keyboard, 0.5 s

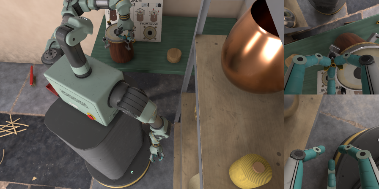R 41 1506 372, 3 91 -42, -95 15 27, 36, tips 0 -26 146, 22 13 147, -22 13 147. L -127 839 933, 0 100 0, -99 0 -11, 10, tips 0 15 131, 9 -5 130, -11 -7 132. Base. Camera 1839, -4 85 53, 100 4 0

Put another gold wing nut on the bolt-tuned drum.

L> f5 x10 thumb 0 0 -1 middle 1 1 -1
